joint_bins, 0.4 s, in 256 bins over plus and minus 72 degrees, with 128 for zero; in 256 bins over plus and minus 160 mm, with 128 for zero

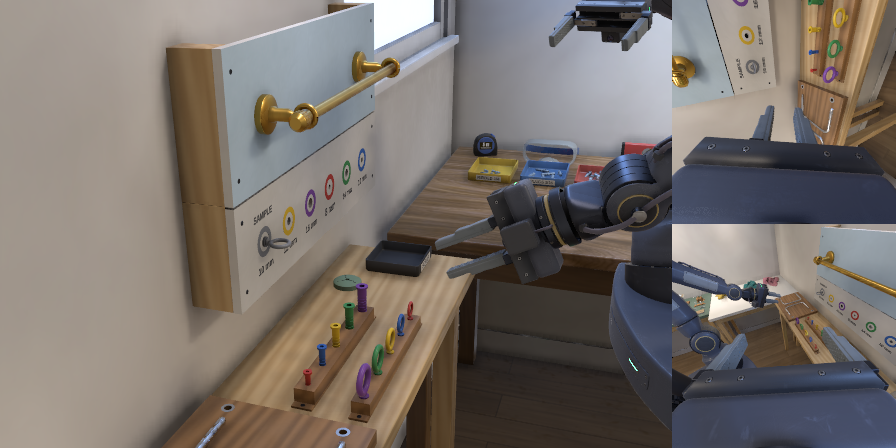R joints -21 -49 -15 113 23 73 127, 222 -210 458, 54 77 -35, 82 -58 -2, 110. L joints -3 -6 -3 136 -9 -11 65, 459 203 255, 87 -20 -44, -39 26 -88, 28. Torso joints 474. Camera 519 1079 638, 9 -93 -36, -100 -9 -3

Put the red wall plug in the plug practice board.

128 128 128 128 128 128 128 255 125 157 129 119 156 112 75 64 128
